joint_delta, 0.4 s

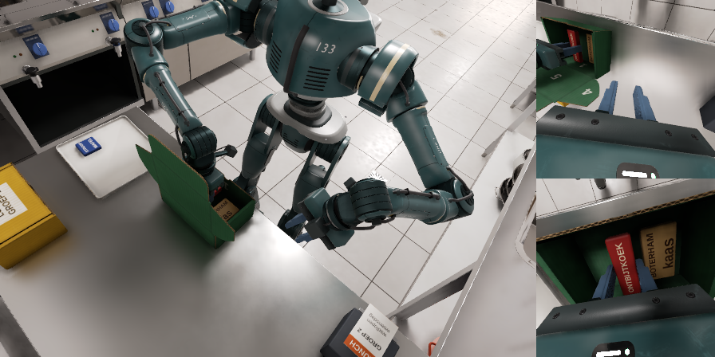R joints 89 18 -105 91 89 -75 78, 451 -36 57, -1 1 -100, 9 100 1, 36. L joints 49 56 -32 108 90 -94 34, 453 242 187, 12 -44 -89, 15 90 -42, 29. Torso joints 455. Base. Camera 803 318 806, -55 -27 -79, -58 80 13

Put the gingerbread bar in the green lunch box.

R461490485473468528493499 L499500500500500501500500 B500500500
